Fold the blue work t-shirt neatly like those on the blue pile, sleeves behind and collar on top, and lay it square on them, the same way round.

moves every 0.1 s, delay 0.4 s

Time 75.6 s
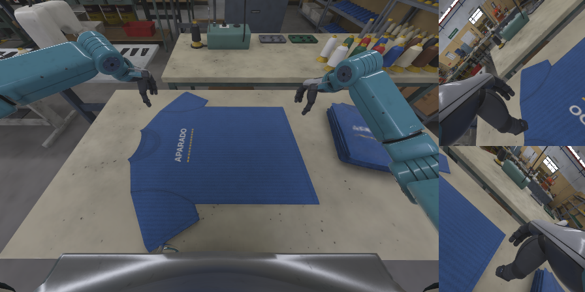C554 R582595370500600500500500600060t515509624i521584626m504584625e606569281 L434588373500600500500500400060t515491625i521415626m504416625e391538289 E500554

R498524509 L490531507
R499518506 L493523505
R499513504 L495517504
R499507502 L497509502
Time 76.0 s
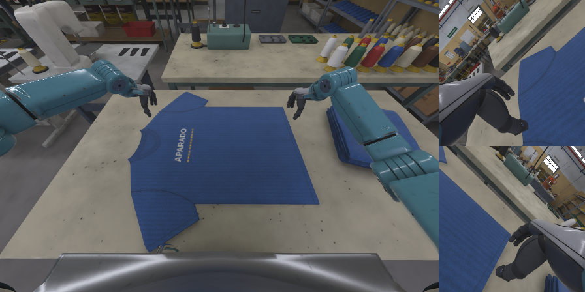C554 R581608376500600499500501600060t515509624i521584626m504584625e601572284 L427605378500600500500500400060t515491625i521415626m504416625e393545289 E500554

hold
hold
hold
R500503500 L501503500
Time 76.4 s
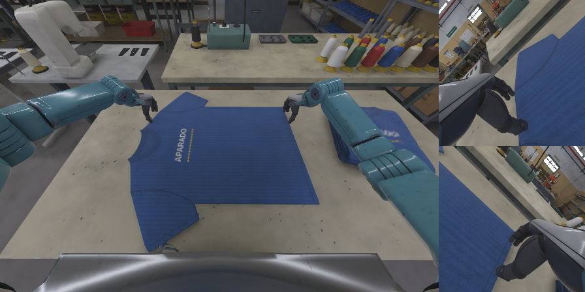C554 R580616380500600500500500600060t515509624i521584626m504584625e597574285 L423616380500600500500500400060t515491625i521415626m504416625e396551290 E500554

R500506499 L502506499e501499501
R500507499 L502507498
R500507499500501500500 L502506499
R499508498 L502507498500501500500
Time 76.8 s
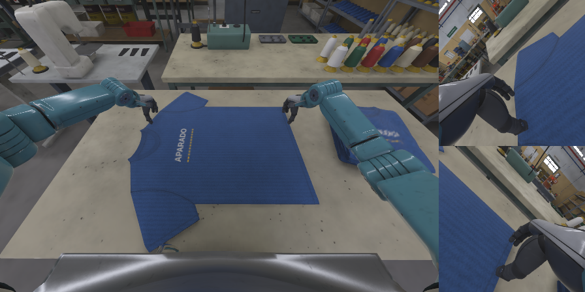C554 R580617380500600500500500600060t515509624i521584626m504584625e597574285 L423617380500600500500500400060t515491625i521415626m504416625e396551290 E500554

R499507498 L502507499
R499504500 L501504499
hold
R500500500
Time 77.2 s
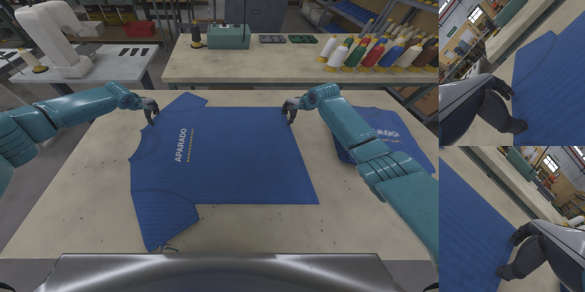C554 R580620379500600500501500600060t515509624i521584626m504584625e596575285 L424620380500600500500500400060t515491625i521415626m504416625e396551291 E500554

hold
L500501500
R500501500 L500502500
R500503500 L500503500
R500504500 L500503500
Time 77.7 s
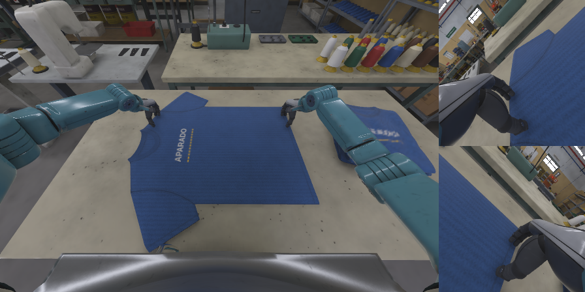C554 R580621379500600500501500600060t515509624i521584626m504584625e596576284 L424621379500600500499500400060t515491625i521415626m504416625e397552291 E500554

R500504500 L500503500
R500504500 L500503500
R500504500 L500504500
hold
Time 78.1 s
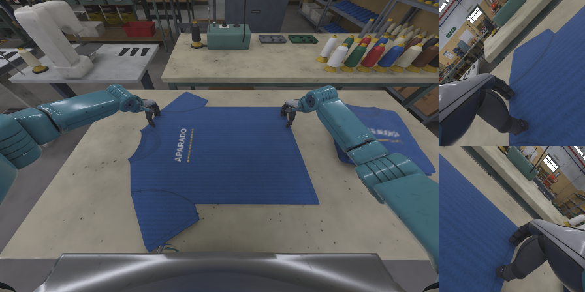C554 R580622379500600500501500600060t515509624i521584626m504584625e596576284 L424622379500600500499500400060t515491625i521415626m504416625e397553291 E500554

R500505500m500501500
Lm500499500
hold
L500504500i500500499
R500504499
Ri500501499m500501501
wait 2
Rt500503500i500497500m500498500 Lt500497500i500504501m500502501
Rt500505500i500494501m500495500 Lt500495500i500506501m500505500
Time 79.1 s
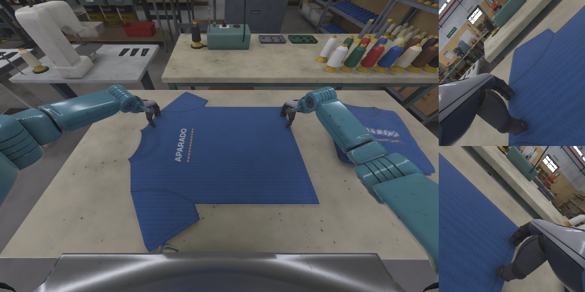C554 R580622379500600501501499600060t515509624i521584626m504584625e596576284 L424622380500600500499500400061t515491624i521415625m504416625e397553291 E500554

R500505500
Rt500505500i500495500m500495500 Lt500495500i500505500m500505500
Ri500495500m500495500 Li500505500m500505500
Rt500505500i500495500m500495500 L500505500t500496500i500505500m500505500
Ri500495500m500495500 Lt500495500i500505500m500505500
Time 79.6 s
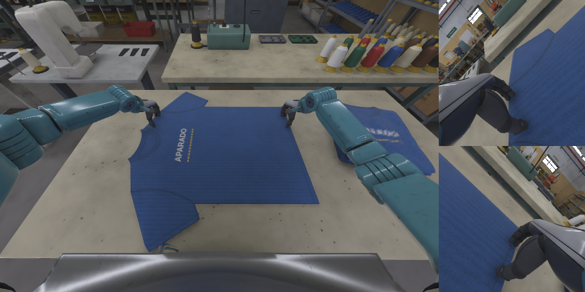C554 R580622379500600501501499600056t515510624i521581625m504582625e596577284 L424622380500600500499500400056t515489624i521419626m504418625e397553291 E500554

Rt500505500i500495500m500496500 Li500505500m500505500
Rt500505500i500495500m500496500 Lt500495500i500506500m500505500
R500504500t500505500i500495500m500496501 Lt500495500i500506500m500505500
Rt500505500i500494500m500496501 L499504499t500495500i500506500m500505500
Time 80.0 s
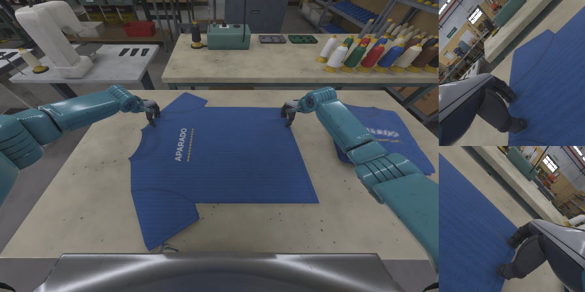C554 R580622379500600501501499600049t515513624i521576626m504577625e596576284 L424622380500600501499501400049t515487624i521423626m504424625e397553291 E500554

Rt500506500i500494500m500496500 Lt500494500i500506500m500505500
R500505499i500494500m500495500 Li500506500m500505500
Rt500506500i500494500m500495500 Lt500494500i500506500m500505500
Rt500506500i500494500m500495500 Lt500494500i500507500m500505500
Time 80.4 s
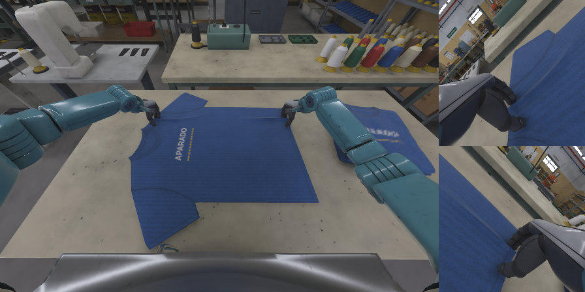C554 R580622379500600500501500600041t515516625i521571626m504572625e596576284 L424622380500600501499501400040t515484625i521428626m504430625e397553291 E500554

Rt500507500i500493500m500495500 L500505500t500493500i500507500m500505500
Rt500507499i500493499m500495500 Lt500493500i500507500m500505500
Rt500508499i500493499m500495500 Lt500493500i500508500m500505500
Ri500493499m500495500 Lt500492499i500508499m500505500
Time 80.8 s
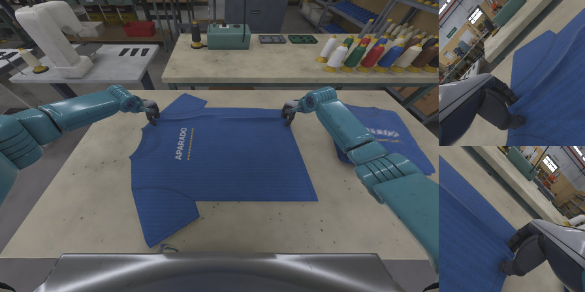C554 R580622379500600501501499600031t515519625i521564626m504566625e596576284 L424622380500600501499501400030t515480625i521434626m504436625e397553291 E500554

R500504500t500506500i500495500m500496500 L499505499t500492499i500508499m500505500
Rt500505500i500495500m500496500 Lt500492500i500508499m500505500
R500505500t500506500i500495500m500496500 Lt500494500m500505500
Rt500507500i500494499m500496500 Lt500493500i500506499m500505500
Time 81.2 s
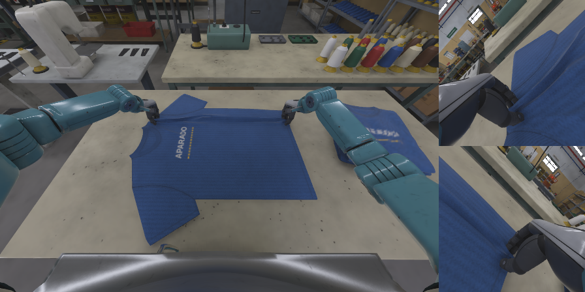C554 R580622379500600500501500600017t515526624i521557625m504559625e596576284 L424622380500600501499501400017t515474625i521442626m504442626e397553291 E500554

Rt500507499m500496500 Lt500498499m500506499
Rt500503499m500496500 Lt500491497i499505498m500503498
Rm500496500 Lt502479493i498512495m500505496
Ri500497499m500495500 Lt503469489i497518492m500508495
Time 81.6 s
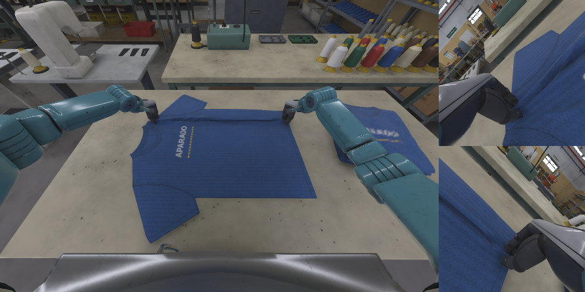C554 R580622379500600500501500600009t515529625i521552626m504554625e596576284 L424622380500600501499501400006t515469625i522449626m504447626e397553291 E500554

R500504500t500508498i499496498m500499499 Lt504466486i497520490m501509495
Rt501520494i498489495m500497497
R500505500t503530490i497482492m500494496 L500504500m501510495
Rt503532488i498480491m500492496
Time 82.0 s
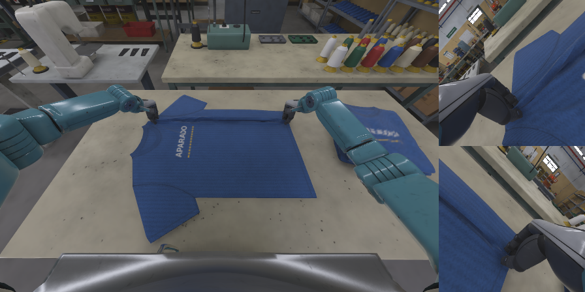C554 R580622379500600500501500600005t515530625i522549625m504550625e596576284 L424622380500600500499500400003t515468625i521451625m504450625e397553291 E500554

hold
Rt503532487i497480490m501491496 L500505500
hold
Rt504532487
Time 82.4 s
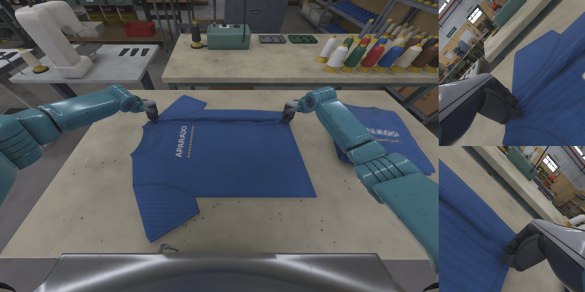C554 R580622379500600500501500600002t515532625i521549625m504549624e596576285 L424622380500600500499500400002t515468625i522452625m506450625e397553291 E500554

Rt504533487m503491496
hold
Rm501491495
Rt503533486
R500504499
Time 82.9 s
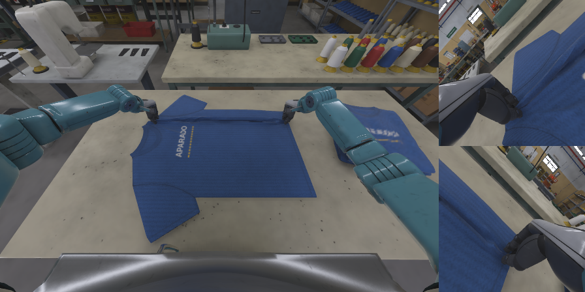C554 R580622379500600500501500600001t515532625i522548625m502548625e596576285 L424622380500600500499500400002t515468625i522452625m505450625e397553291 E500554

Rm502491495
R501505500
hold
L500504500
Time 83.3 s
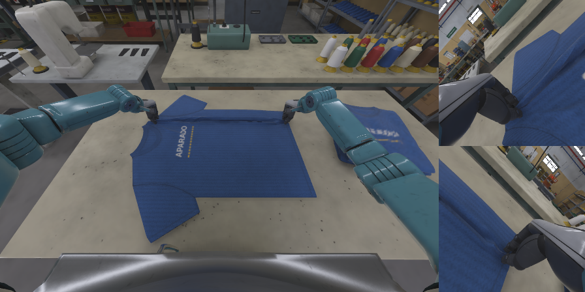C554 R580622379500600500501500600000t515533625i522548625m502547625e596576285 L424622380500600500499500400002t515468625i522452625m505450625e397553291 E500554

hold
hold
L500505500
hold
hold
hold
hold
L500504500
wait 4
R500501500 L500501500
R500497499 L500497499
R501491499 L499492499
R501485499 L499486499
R500480499 L500480499
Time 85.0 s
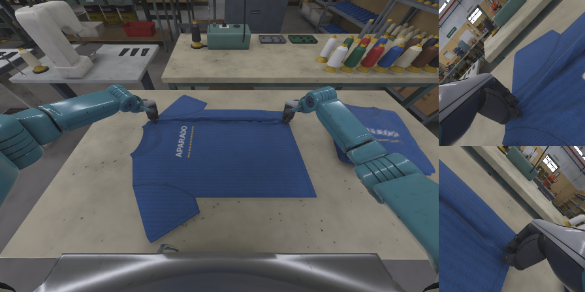C554 R580622379500600500501500600000t515533625i522548625m502547625e596576284 L424622380500600500499500400002t515468625i522452625m505450625e397553291 E500554

R500477499500499500500 L500477499
R500476499501499500500 L500476499501499501500
R500476498503500500500 L499477498503499501500
R500476498504500500500 L500477498504500500500
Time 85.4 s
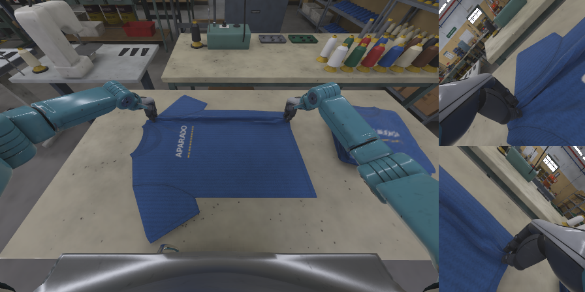C554 R580618378500600500501500600000t515533625i522548625m502547625e597576284 L424618379500600500499500400002t515468625i522452625m505450625e395551290 E500554

R500477498504500500500 L499477498504500500500
R500477498505500500500 L500476499505500500500
R501477498505500500500 L500476498505500500500
R501476498505500500500 L500477498504500500500e492489494
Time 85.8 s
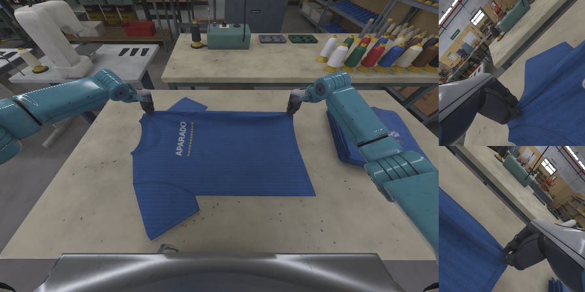C554 R580607378500600503500497600000t515533625i522548625m502547625e599573284 L424608378499600503500503400002t515468625i522452625m505450625e392547289 E500554

R500476498505500500500 L500477498504500500500
R500477498504500500500 L500477498505501500500
R500476498504500500500 L499476498505501500500
R500476498505500500500 L500476498504500499500
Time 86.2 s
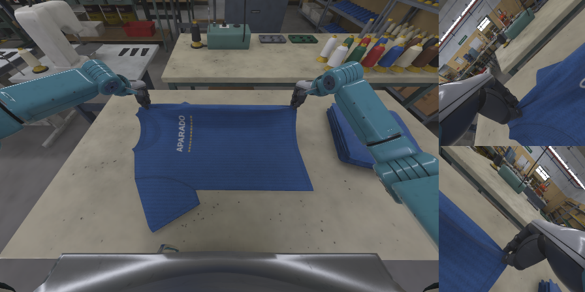C554 R580597377500599510500490599000t515533625i522548625m502547625e602572282 L424597378499599510500510401002t515468625i522451625m505450625e388544286 E500554

R500477499505500500500 L500477499504500500500
R500480499504500500500 L500479499504500500500
R500483499503500500500 L500482499504500500500
R500487499502500500500 L500487499503500500500
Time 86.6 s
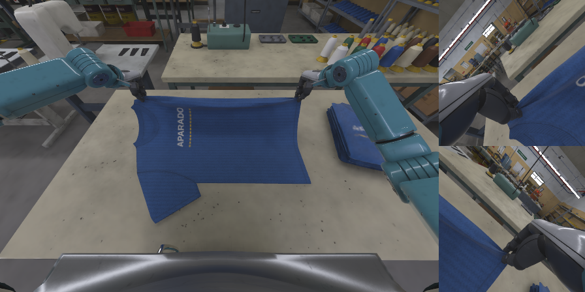C554 R580587377500599517500483599000t515533625i522548625m502547625e605570282 L424587377499599517499517401002t515468625i522451625m505450625e385540283 E500554

R500490499502500500500 L500491499502500500500
L500495500
L500498500
hold
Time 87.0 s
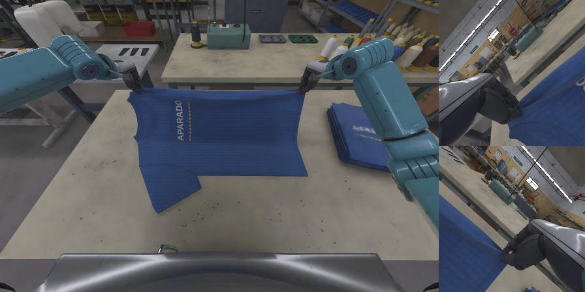C554 R580579376500597523501477597000t515533625i522548625m502547625e606568282 L424578377500597523500523403002t515467625i522451625m505450625e383538281 E500554

hold
hold
hold
hold
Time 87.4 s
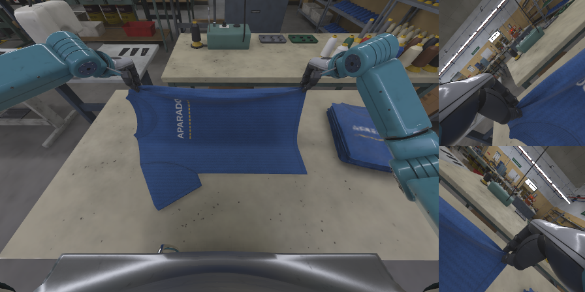C554 R580577376500597524501476597000t515533625i522548625m502547625e607568281 L424577377500597524500524403002t515467625i522451625m505450625e383538281 E500554

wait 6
R500496500e501496499 L500496500e500500499
R500489499e498491499 L500489499e502502498
R501480499501500500500e494486498 L500481499501500500500e504501498
R500474499e492482499 L500475499e506498498
R500474500e492480500 L500474499e507495499
R500477500e493480499 L499477500e507493499
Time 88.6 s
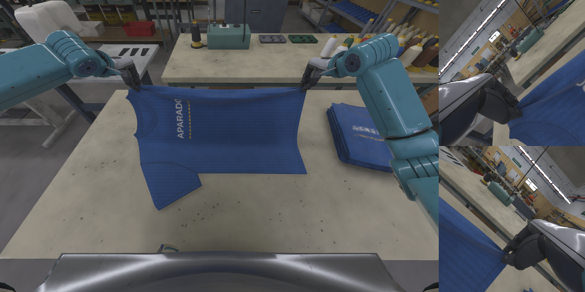C554 R580576376500597524501476597000t515533625i522548625m502547625e607568282 L424576377500597524499524403002t515467625i522451625m505450625e383538281 E500554

R500480500e494480498 L500480500e507490499
R500480500e494480498 L500480500e507489499
R500481500e494480498 L500480500e507489499
R500480500e494480498 L500480501e508490499
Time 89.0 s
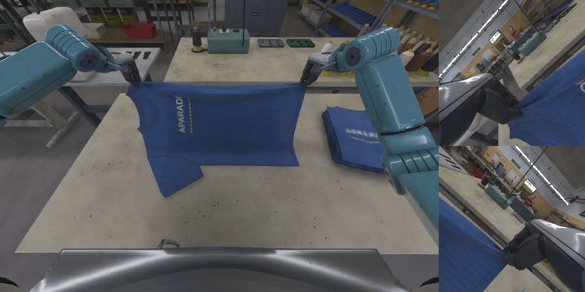C554 R580574380500597525501475597000t515533625i522548625m502547625e604569285 L424574380500597525500525403002t515467625i522451625m505450625e385546283 E500554

R501481501e493480498 L500482501e509492500
R500486501e493482497 L500487500e510494499
Re494491498 L500494500e509502500
L500499500e506506501
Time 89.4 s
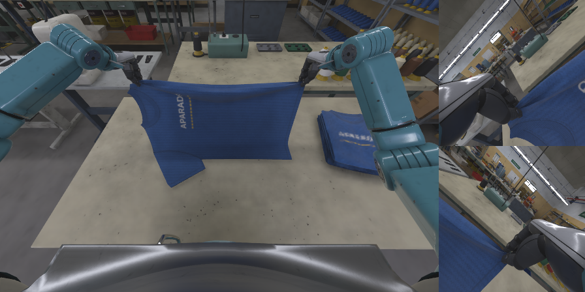C554 R580575383500597525500475597000t515533625i522548625m502547625e601570287 L424575383500597525500525403002t515467625i522451625m505450625e388551286 E500554

hold
R500499500500500500500 L500499501500500500500
hold
R500498500
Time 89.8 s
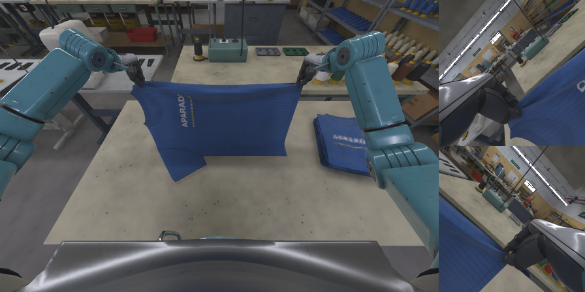C554 R580578385500597525500475597000t515533625i522548625m502547625e598570289 L424578386500597524500524403002t515467625i522451625m505450625e392556288 E500554

hold
hold
hold
hold
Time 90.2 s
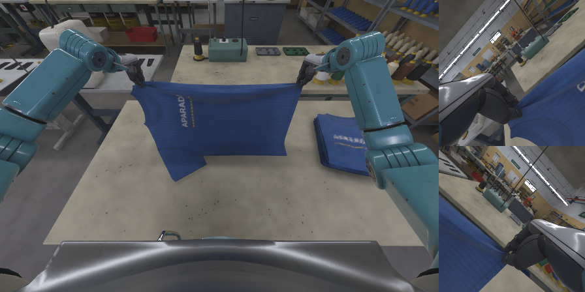C554 R580578385500597524501476597000t515533625i522548625m502547625e598571289 L424578386500597524500524403002t515467625i522451625m505450625e393557288 E500554

hold
hold
hold
hold
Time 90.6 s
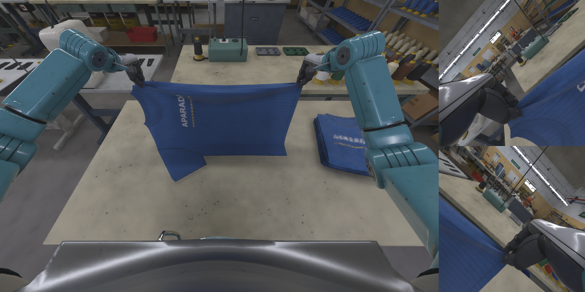C554 R580577385500597524501476597000t515533625i522548625m502547625e598570289 L424578386500597524500524403002t515467625i522451625m505450625e393557288 E500554

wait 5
R501496501501500500500 L500495501501500500500
R501491502502500500500 L500490502502500500500
R500485503504500500500 L500485504504500500500
R500481505506500500500 L500482505506500500500
R500477507507500500500 L500477507507500500500
R500474508508499500500 L500473508508500500500
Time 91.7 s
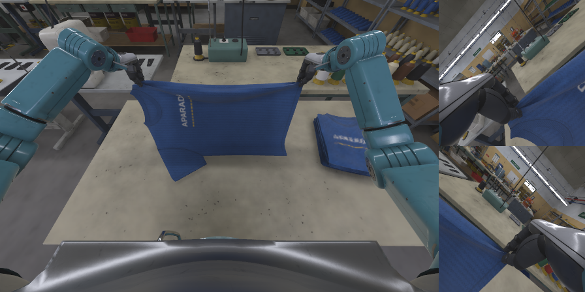C554 R580576386500597525501475597000t515533625i522548625m502547625e598570289 L424576386500597525500525403002t515467625i522451625m505450625e393557288 E500554

R500472509509499500500 L500472509509500500500
R500472509509500500500 L500472509509500500500
R500472510508500500500 L500473510509500500500
R500472510508500500500 L500473510509500500500
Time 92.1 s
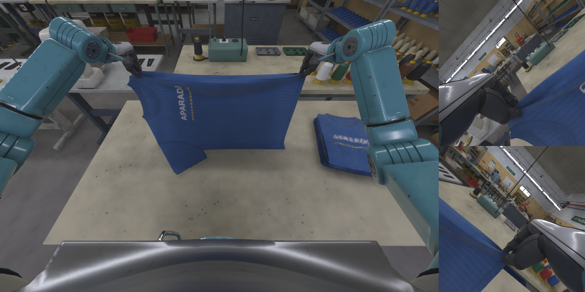C554 R580568388500594534500466594000t515533625i522548625m502547625e598568290 L424568389500594533500533406002t515467625i522451625m505450625e393556289 E500554

R500473511509500500500 L499473511509500500500
R500474511509500500500 L500473511509501500500
R500474511509500500500 L500473512509500500500
R501474512509500500500 L500474512509500500500
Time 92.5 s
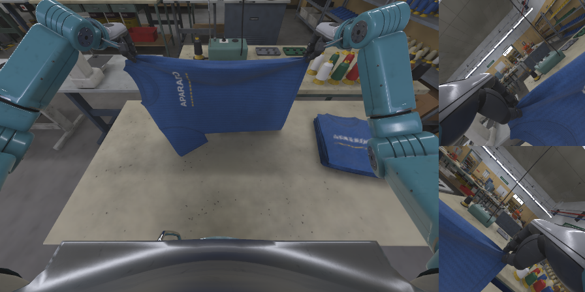C554 R580556393500589545500455589000t515533625i522549625m502547625e597565292 L424556394500589545500545411002t515467625i522451625m505450625e394553290 E500554

R501474513509500500500 L500475513509500500500
R500474514509500500500 L500475513509500500500
R499474514509500500500 L500475514509500500500e506490507
R500475513509500500500 L500474514509500500500
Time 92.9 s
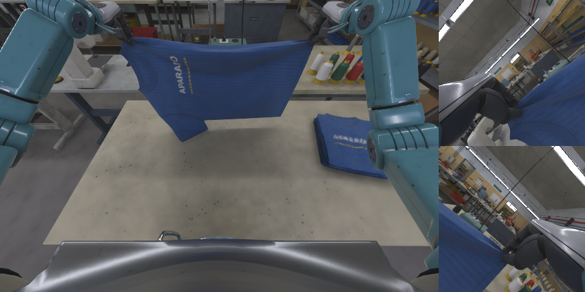C554 R580544398500583556500444583000t515534625i522549625m502547625e596562295 L424544399500583556500556417002t515467625i522451625m505450625e396551292 E500554

R500475513509500500500 L500475513509500500500
R500475514509500500500 L500474513509500500500
R500475513508501500500 L500474513508500500500
R500475513507501500500 L500475513507500500500
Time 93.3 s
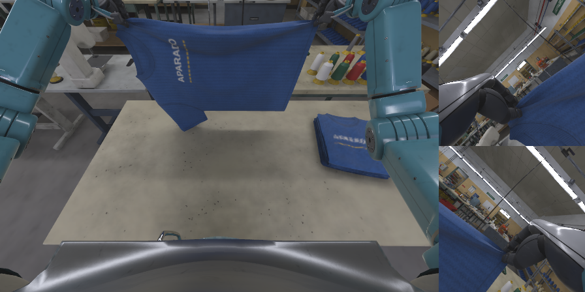C554 R580532405500575566500434575000t516534625i522549625m502547625e593557298 L424533405500575566499566425002t515467625i522451625m505450625e399547295 E500554

R500477511506500500500 L500477512506500500500
R501480509505500500500 L500480510504500500500
R500485507 L500485507503500500500
R500489505502500500500 L500490505
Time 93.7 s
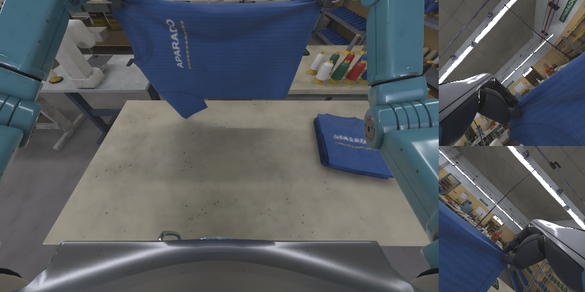C554 R580521411500567575500425567000t516534625i522549625m502547625e590552301 L424521411501566575500575434002t515467625i522451625m505450625e403543298 E500554

R500494503 L499495502
L500498500501500500500
hold
hold
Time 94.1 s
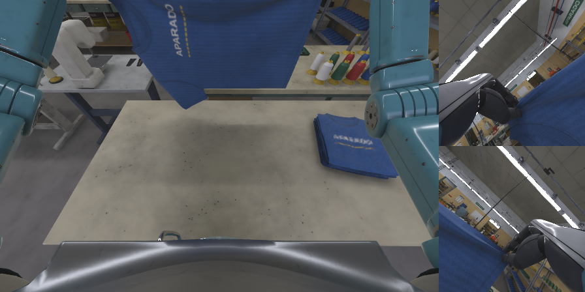C554 R580514415500563578500422563000t516534625i522549625m502547625e587545303 L424514415501562578499578438002t515467625i522451625m505450625e407538301 E500554

hold
hold
hold
hold
